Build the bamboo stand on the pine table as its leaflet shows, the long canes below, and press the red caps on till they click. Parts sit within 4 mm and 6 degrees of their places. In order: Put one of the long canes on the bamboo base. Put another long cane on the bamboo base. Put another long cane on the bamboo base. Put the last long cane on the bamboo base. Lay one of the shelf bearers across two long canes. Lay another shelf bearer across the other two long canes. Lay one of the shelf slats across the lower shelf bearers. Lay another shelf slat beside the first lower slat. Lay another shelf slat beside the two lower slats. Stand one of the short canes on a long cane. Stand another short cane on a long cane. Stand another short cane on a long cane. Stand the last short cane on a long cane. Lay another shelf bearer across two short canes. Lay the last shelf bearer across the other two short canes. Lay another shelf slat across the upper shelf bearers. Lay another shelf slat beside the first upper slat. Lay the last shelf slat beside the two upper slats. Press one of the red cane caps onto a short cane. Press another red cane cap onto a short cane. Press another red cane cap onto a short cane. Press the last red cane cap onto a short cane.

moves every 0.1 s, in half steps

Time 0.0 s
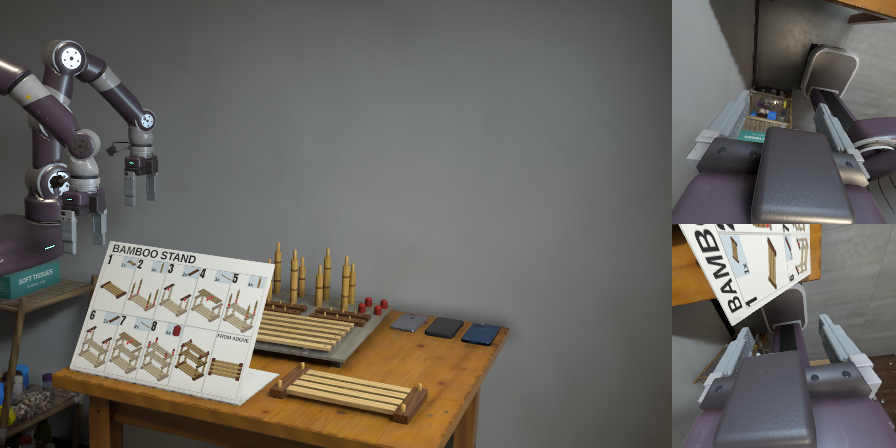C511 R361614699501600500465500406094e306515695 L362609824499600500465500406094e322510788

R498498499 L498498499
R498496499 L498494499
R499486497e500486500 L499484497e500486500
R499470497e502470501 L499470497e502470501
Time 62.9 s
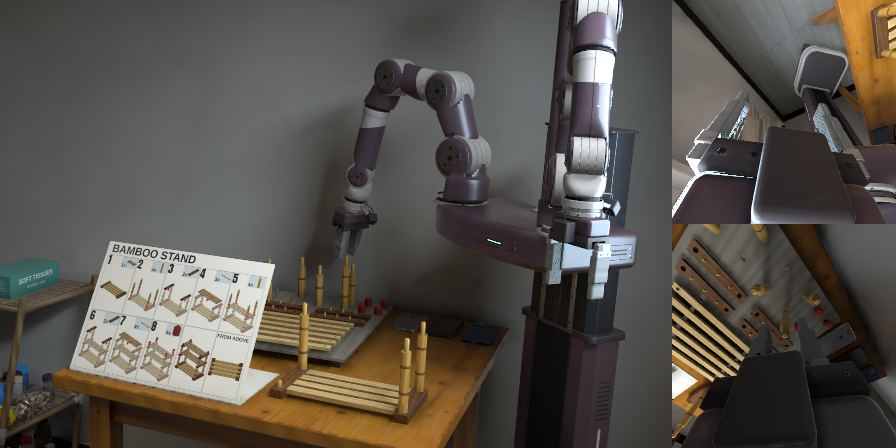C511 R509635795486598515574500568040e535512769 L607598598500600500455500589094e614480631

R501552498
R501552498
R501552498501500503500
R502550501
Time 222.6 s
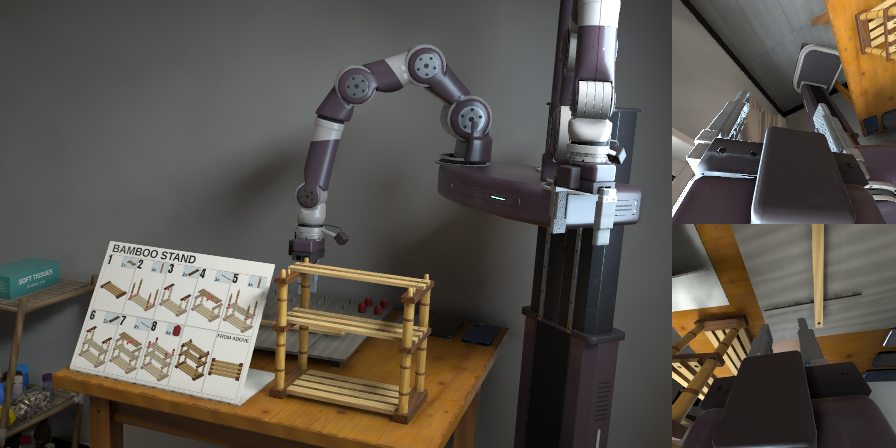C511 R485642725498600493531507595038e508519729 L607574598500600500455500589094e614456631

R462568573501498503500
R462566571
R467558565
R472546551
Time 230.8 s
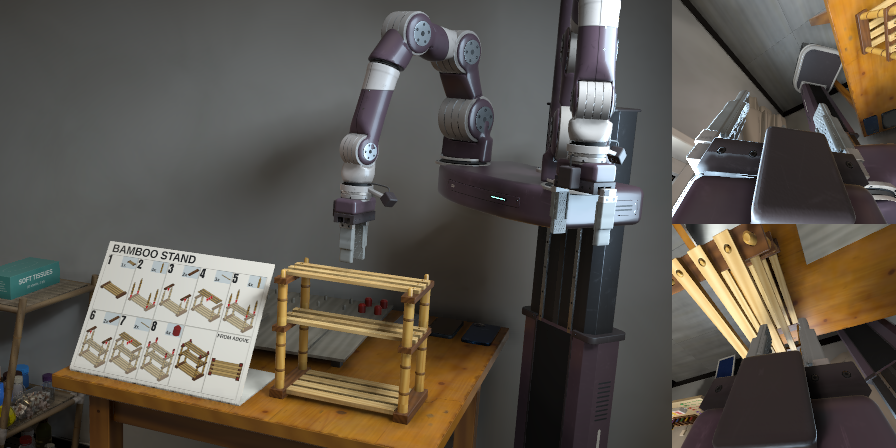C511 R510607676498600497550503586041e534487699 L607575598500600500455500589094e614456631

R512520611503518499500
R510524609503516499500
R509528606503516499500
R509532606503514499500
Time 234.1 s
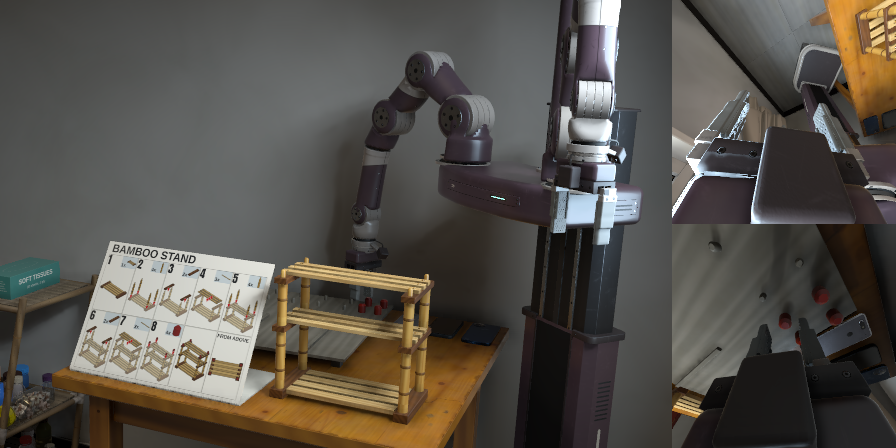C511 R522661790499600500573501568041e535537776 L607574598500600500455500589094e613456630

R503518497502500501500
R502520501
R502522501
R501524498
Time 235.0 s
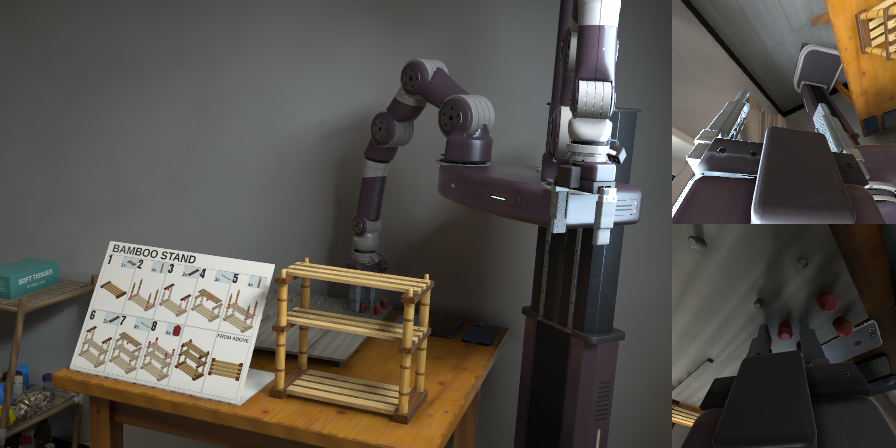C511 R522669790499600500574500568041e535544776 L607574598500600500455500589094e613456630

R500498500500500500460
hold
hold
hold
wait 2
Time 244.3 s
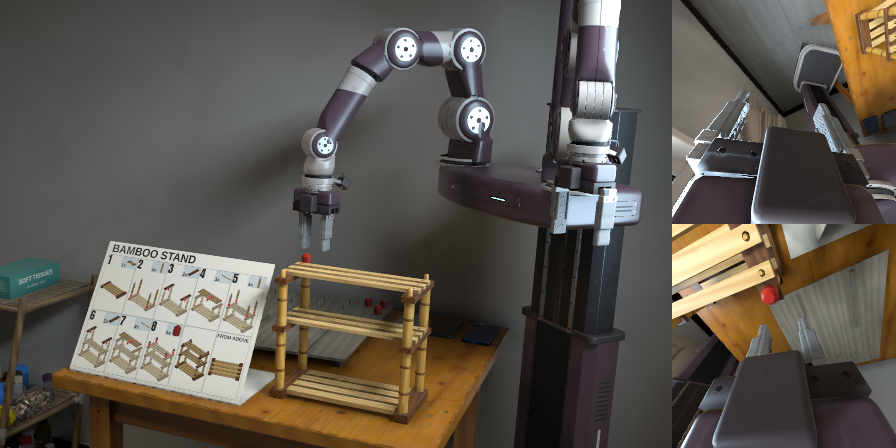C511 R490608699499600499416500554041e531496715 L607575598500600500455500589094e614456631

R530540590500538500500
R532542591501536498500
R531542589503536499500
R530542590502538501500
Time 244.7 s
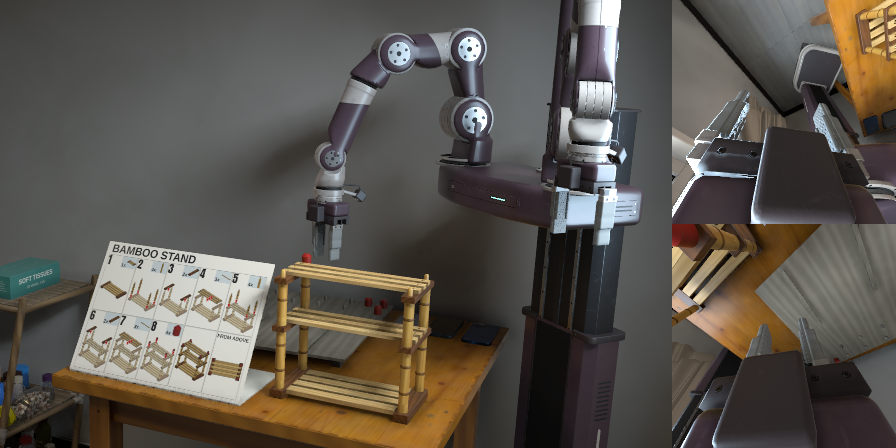C511 R497617718499600499434501575041e529499725 L607574598500600500455500589094e614456631

R530540590502538501500
R531540589502536501500
R531542589503536499500
R530542590503538499500
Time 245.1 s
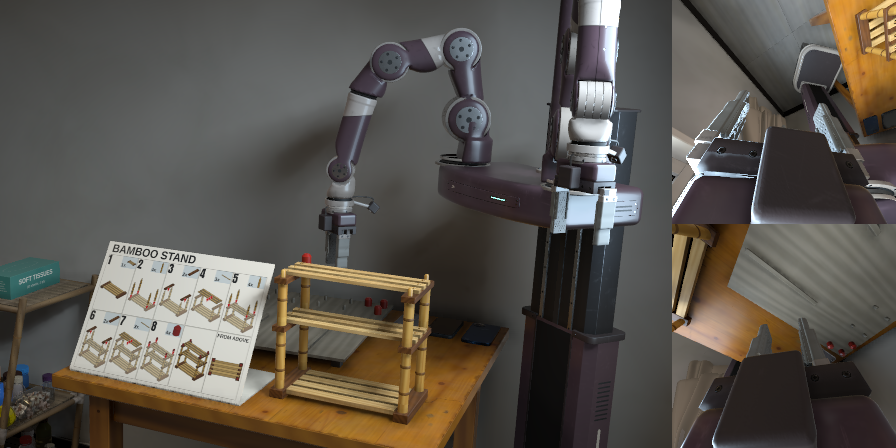C511 R503627737499600499457501590041e528504736 L607574598500600500455500589094e614456631

R530542590502538501500
R531542589502536501500
R532542591502536501500
R530542590503538499500e512540564 Le501500498
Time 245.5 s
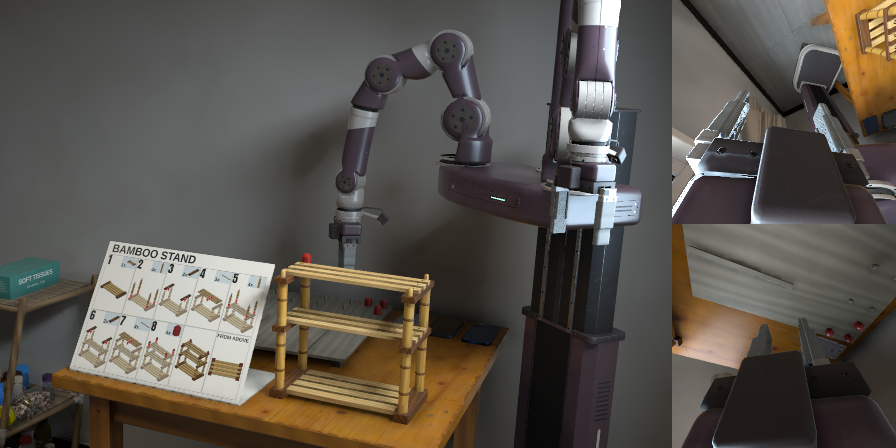C511 R509635754499600499480501598041e528511750 L607574598500600500455500589094e614456631

R530542590503538499500
R530542590503538499500
R530542590502536501500
R531542589504536500500
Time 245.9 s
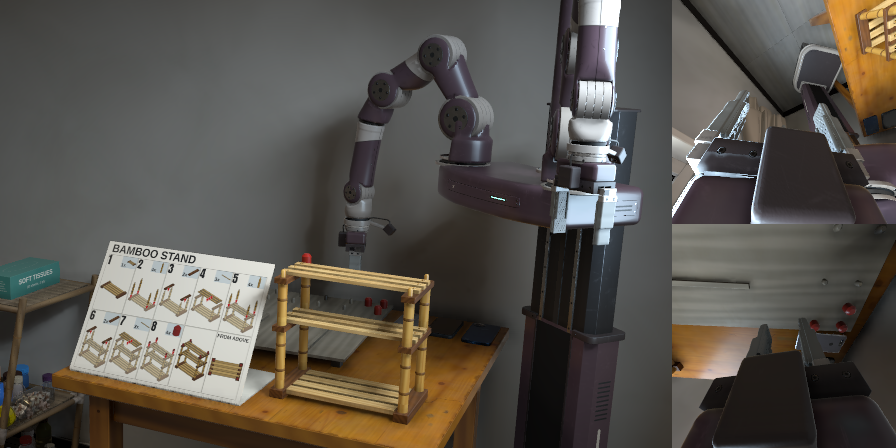C511 R517645775499600498511502599041e532521765 L607574598500600500455500589094e613456630

R530540590504536500500
R531540589503538499500
R530542590503538499500
R530540586503536499500
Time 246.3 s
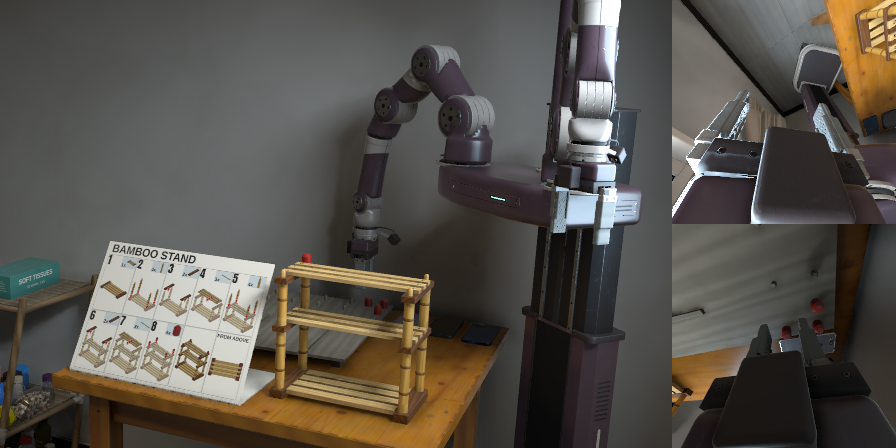C511 R523654794500600499538501592041e537531778 L607574598500600500455500589094e614456630

R525532571503530499500
R518524554502522501500
R510512530502512501500
R504502512
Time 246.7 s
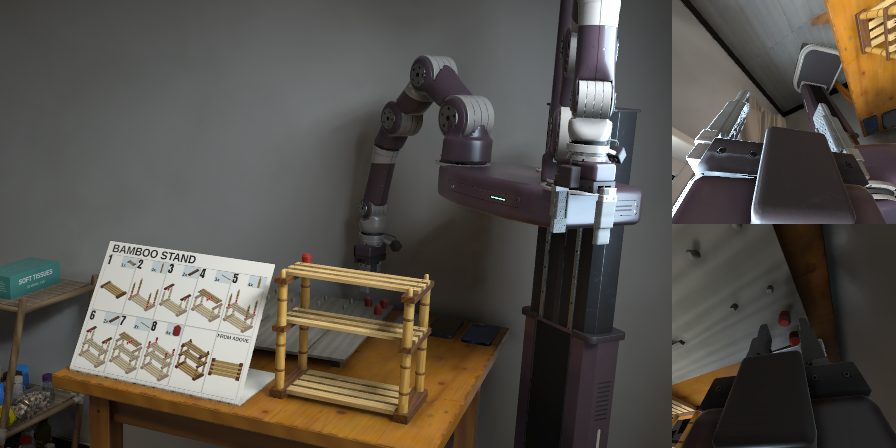C511 R527660806500600499553501585041e541538784 L607574599500600500455500589094e614456630

R499498502
hold
hold
hold
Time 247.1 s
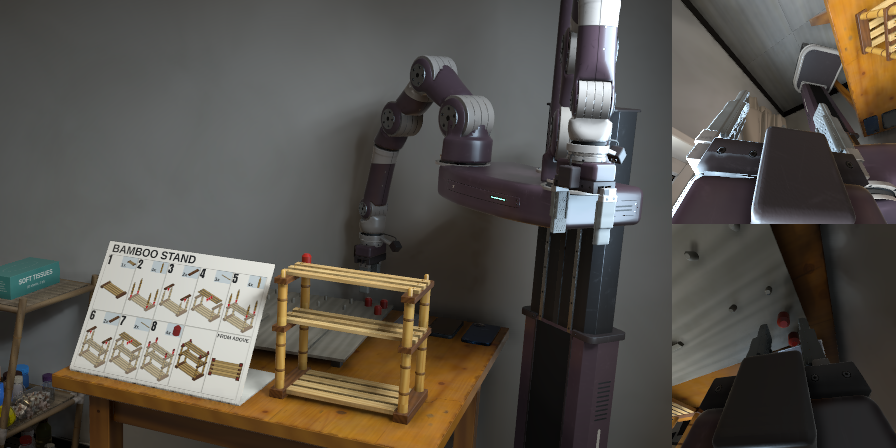C511 R527660806500600500553500585041e541538784 L607574599500600500455500589094e613456630

hold
R499498497
hold
R499498497
hold
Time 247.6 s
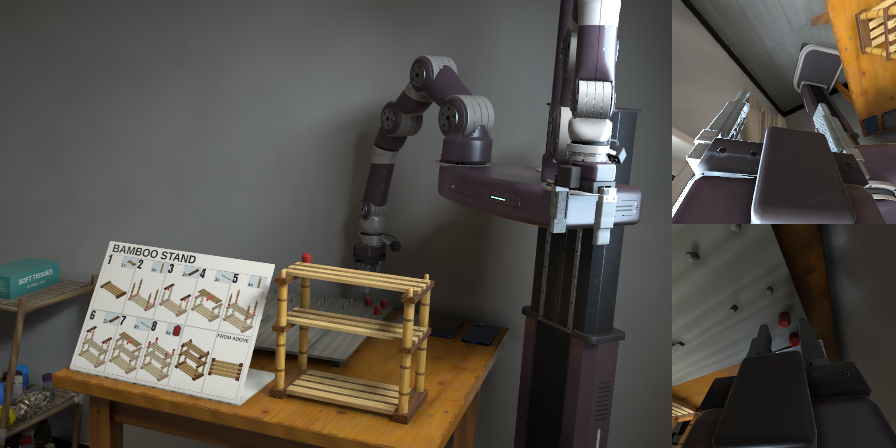C511 R527660806500600500553500585041e541538784 L607574599500600500455500589094e613456630

hold
R501506498502502501500
R503514499
R503518499
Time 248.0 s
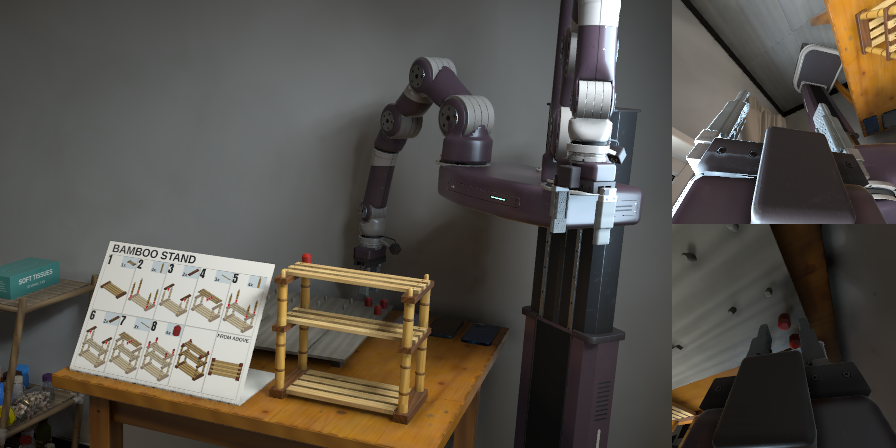C511 R527662806499600501554500584041e541540784 L607574599500600500455500589094e613456630

R501520498
R501524498
R501526498
R501518498
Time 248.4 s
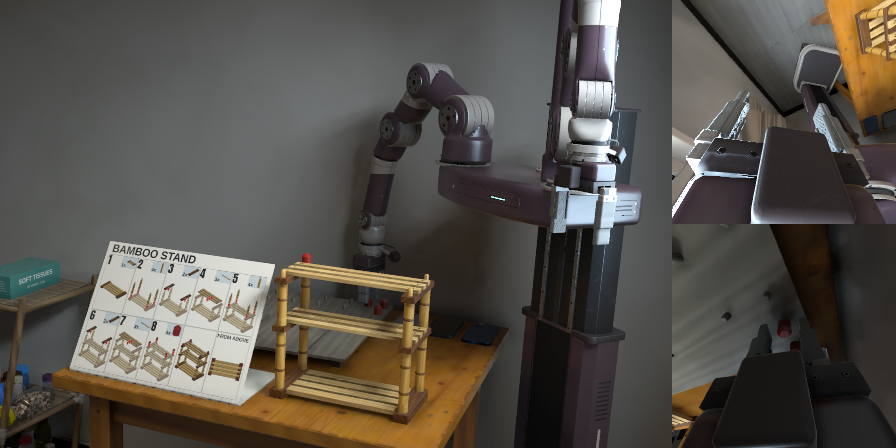C511 R527668806499600500554500584041e541545784 L607574599500600500455500589094e613456630

R500510500
hold
hold
R501498498501500498460
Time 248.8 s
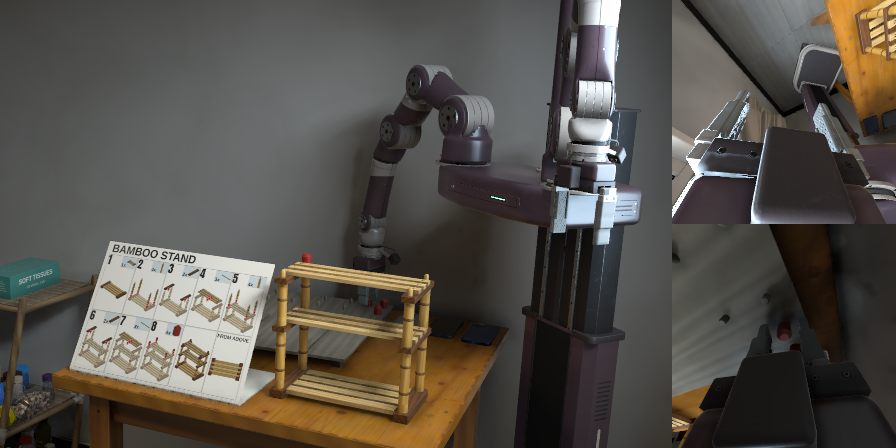C511 R527669806500600501554500584040e541546784 L607574599500600500455500589094e613456630

hold
hold
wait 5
R503498499
hold
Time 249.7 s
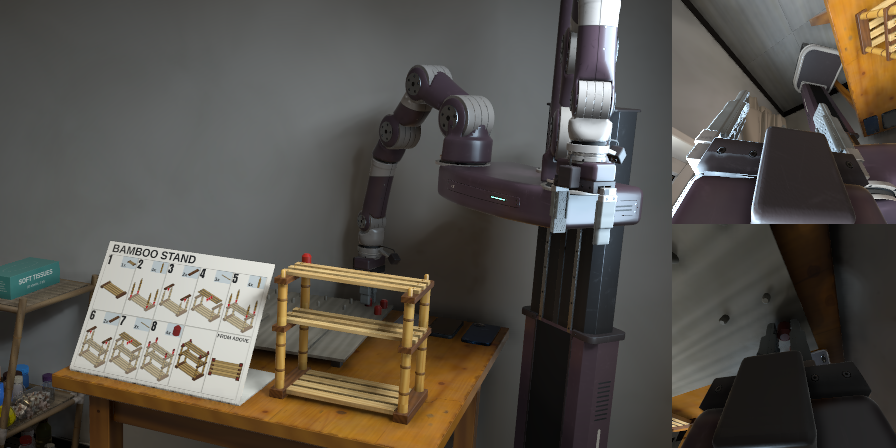C511 R527669806500600501554499584020e540546784 L607574599500600500455500589094e613456630

hold
hold
R501472498
R499446497
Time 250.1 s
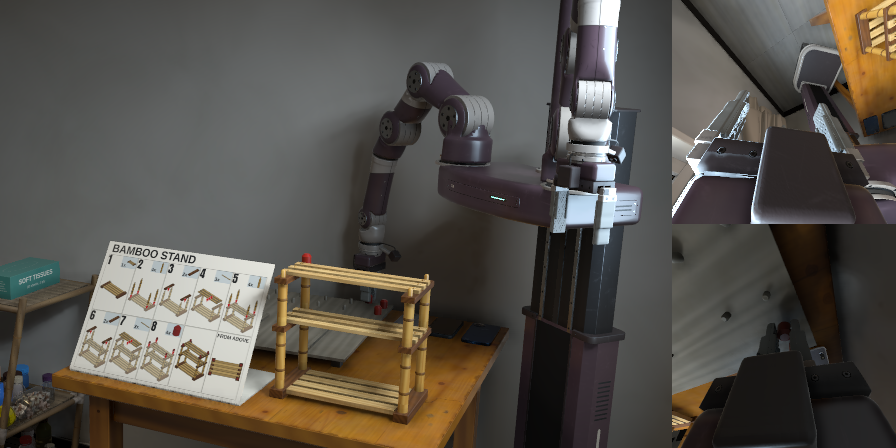C511 R527665806500600501554499584020e541544784 L607574599500600500455501589094e613456630

R498432489500498500500e503438486 Le501500498
R495430474500494500500
R486438446498488499500
R479446419498480499500
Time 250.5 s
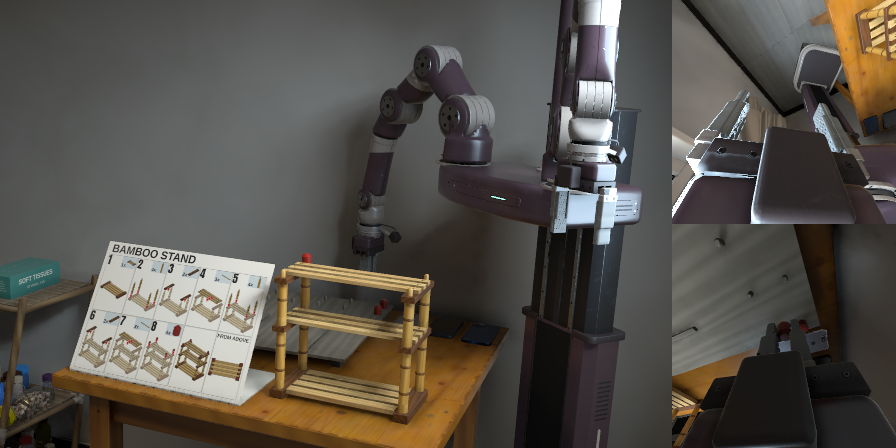C511 R525651798500600501548499588020e540530779 L607574599500600499455501589094e613456630

R475452407498476499500
R472454404498476499500
R473456402498474499500
R475456403497474501500
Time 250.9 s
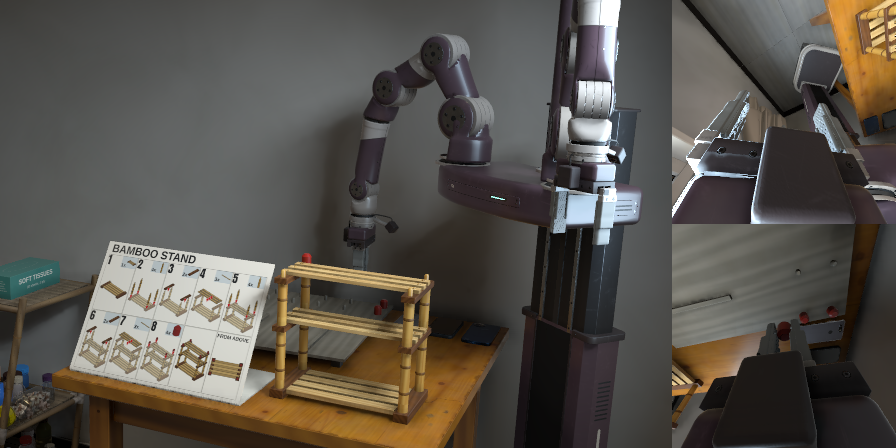C511 R519641778500600502531498595020e534518766 L607574598500600500455501589094e613456630

R477456402497474501500
R482458401496474499500e476454438 Le498500499
R488458401496472499500
R493458399498470499500
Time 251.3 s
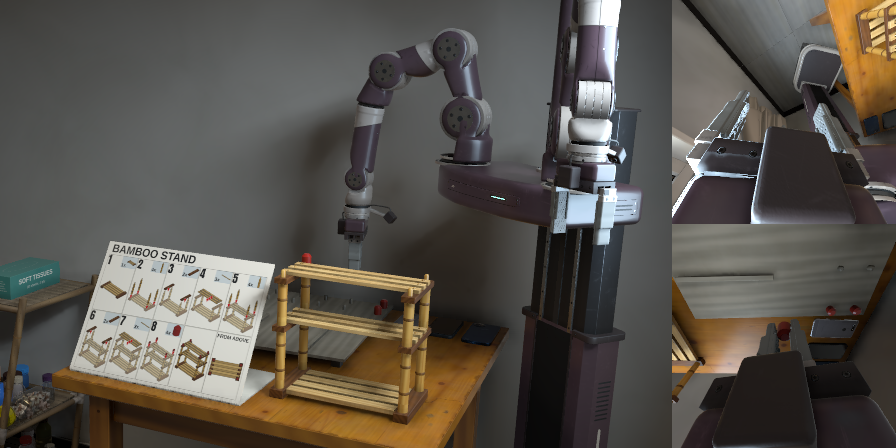C511 R514632757500600501511499599020e530508752 L607574598500600500455501589094e613456630

R503462396498468499500
R509462397496466499500
R515464397496464499500
R522466397498464499500
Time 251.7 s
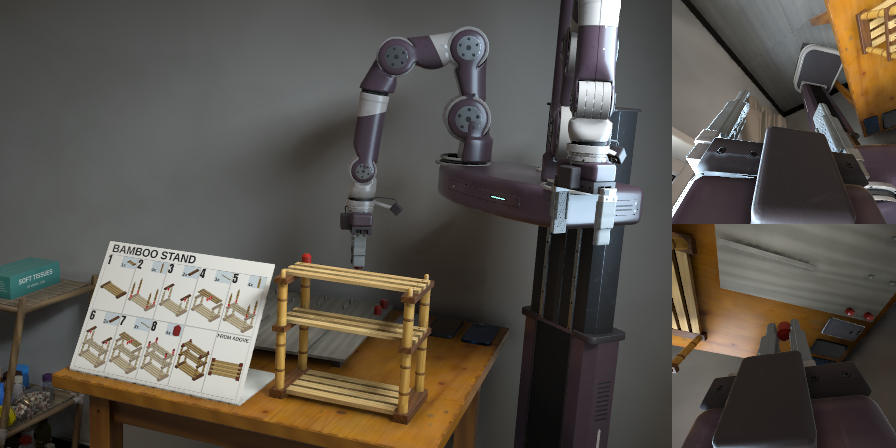C511 R516624735499600501485499599020e532500736 L607574598500600500455501589094e613456630

R528468402498464499500
R537470403496462499500
R540472404496462499500
R542474407496462499500
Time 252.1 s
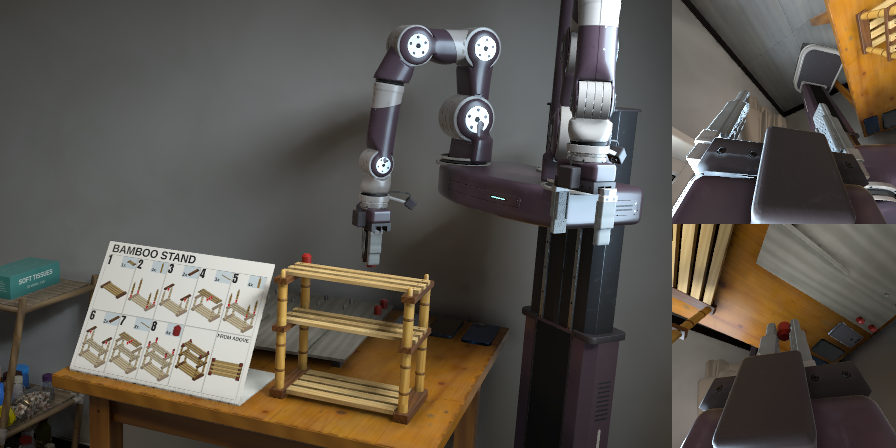C511 R523618714499600501459499591020e539493721 L607574598500600500455500589094e613456630

R542474407497464497500
R543474407499464497500
R543474407499462497500
R543474409497462497500
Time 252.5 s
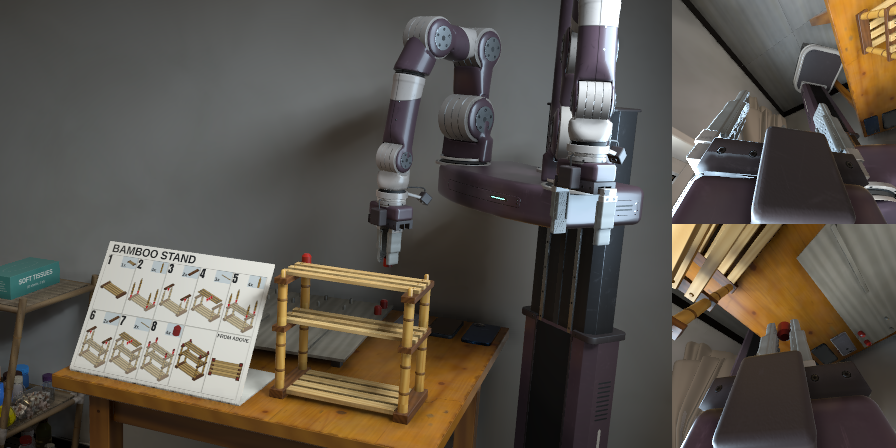C511 R532612694499600501436498576020e547489709 L607574598500600500455500589094e613456630

R543474409497462497500
R542474407497462497500
R542472407497464497500
R541472409497464497500
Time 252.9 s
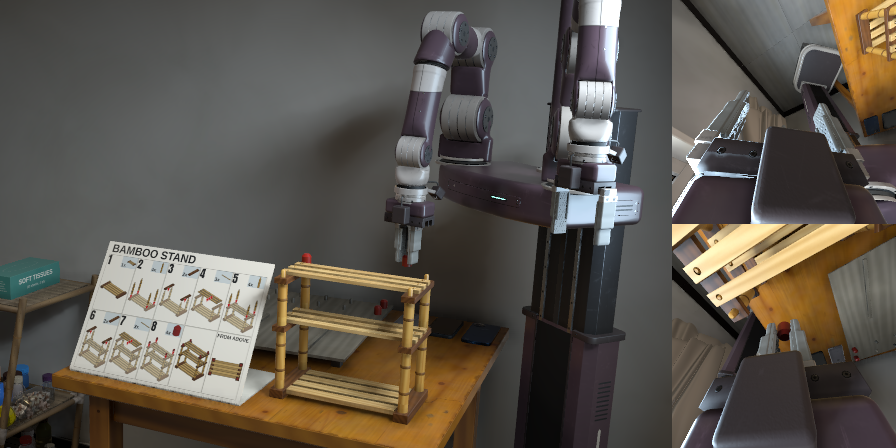C511 R540607674499600500417499556020e555487701 L607574598500600500455500589094e613456630

R539474412498464499500
R537478420498468499500
R528492442499476497500
R516504468499486497500
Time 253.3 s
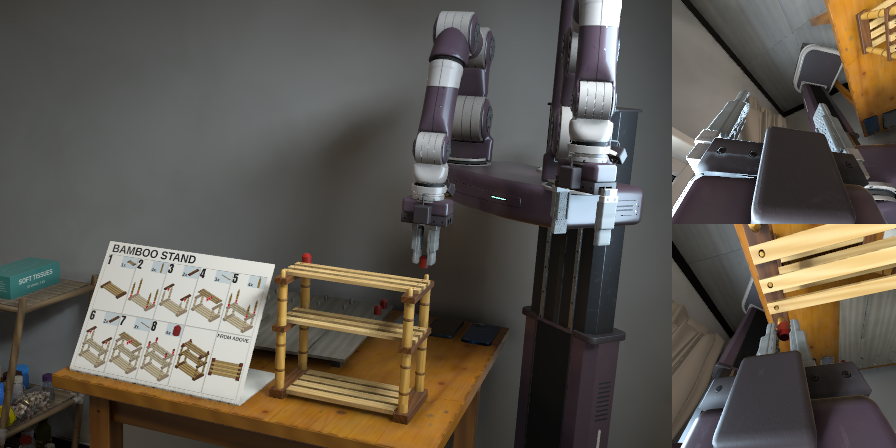C511 R547604659500600501407500538020e560487694 L607575598500600500455500589094e613456630

R508506486498494499500
R501502496498498499500
hold
hold
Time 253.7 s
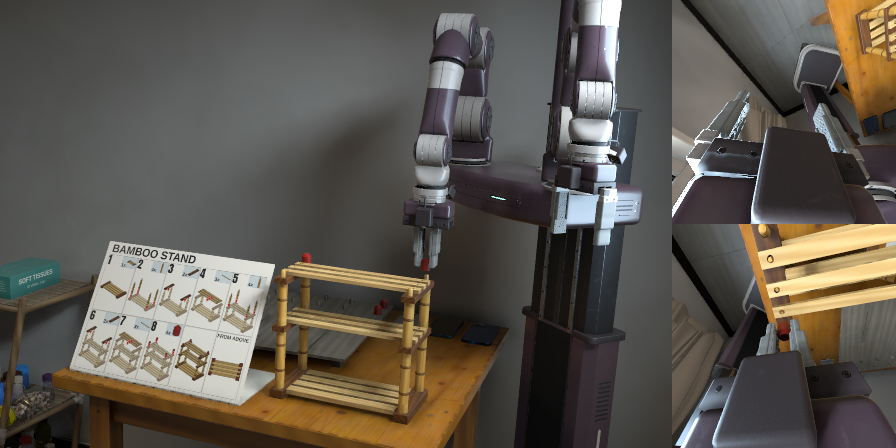C511 R547604658500600500407500536020e560488692 L607574598500600500455500589094e613456630

hold
hold
R500498504
R500498506
hold
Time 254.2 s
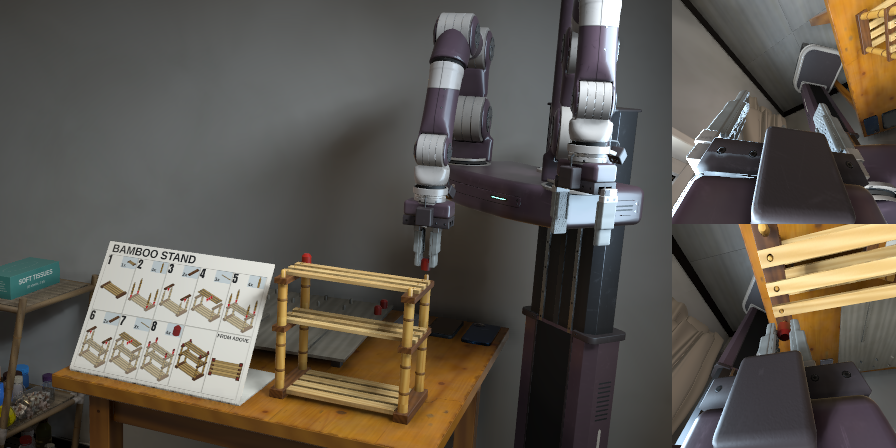C511 R547604658500600500407500536020e560488692 L607575598500600500455500589094e613456630

hold
hold
R502502507
R506506513
R506506513
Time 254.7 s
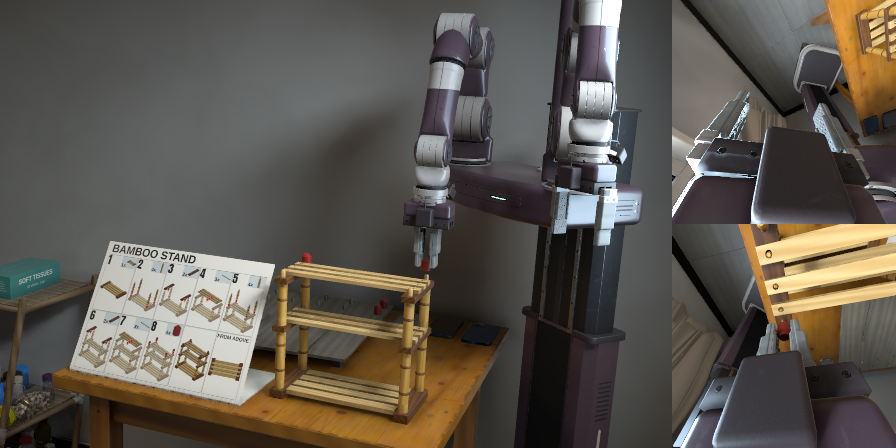C511 R548605659500600500407500536020e560488693 L607575598500600500455500589094e613456630

R504506508
R500508504
R499510504
R499512502
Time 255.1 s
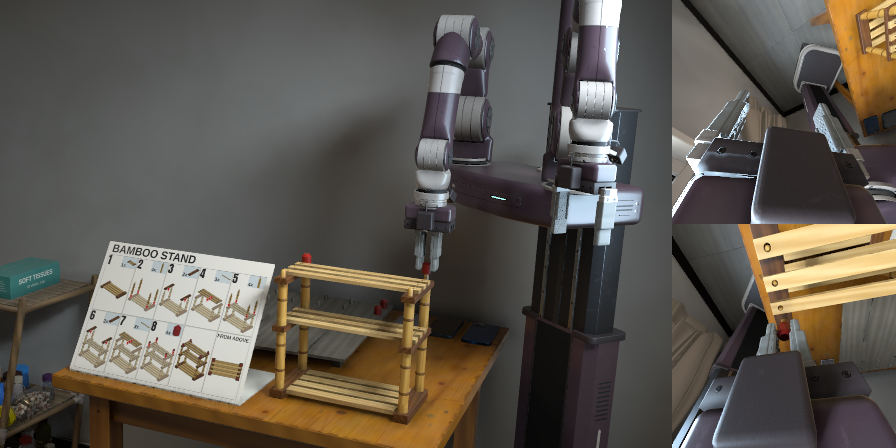C511 R548607660500600500407500536020e560489692 L607574598500600500455500589094e613456630

R499514502
R499514502
R501514503
R501508503
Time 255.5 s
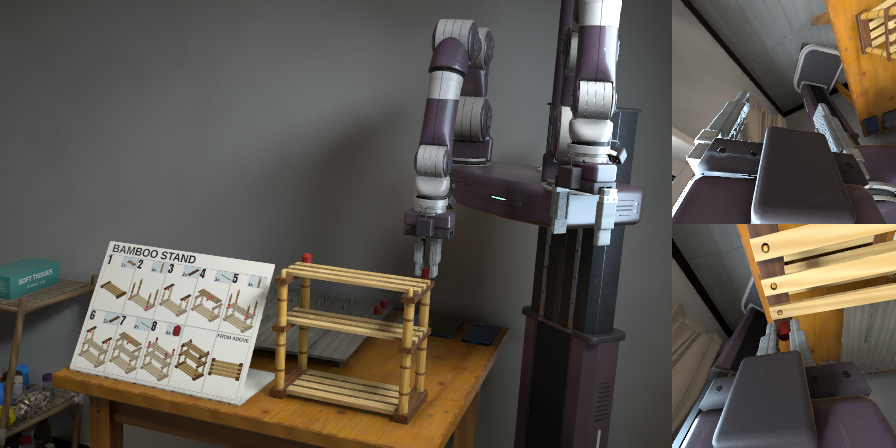C511 R548610660500600500407500536020e560491690 L607575598500600500455500589094e613456630

hold
hold
R499504502497500501500
R499508502
